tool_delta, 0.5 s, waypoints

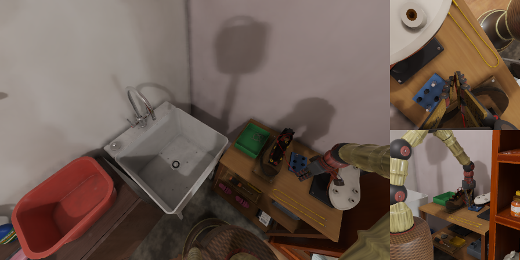R 576 762 241, 0 100 1, -96 0 -27, 5. Base. Head 39 54. Camera 841, 0 81 59, 100 0 0

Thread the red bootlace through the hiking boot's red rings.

R551529542500500511496 B499500500 E500500
